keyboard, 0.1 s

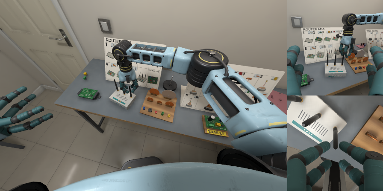R -79 457 373, 2 100 -8, 98 0 18, 13, tips 19 -15 132, 19 14 131, -19 14 131, -19 -14 131. L -339 276 168, 60 7 80, 80 -7 -59, 112, tips 19 66 131, 19 -66 131, -19 -66 131, -19 66 131. Base. Camera 1456, 0 81 58, 100 0 0

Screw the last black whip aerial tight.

R> d2 f1 w3 q12
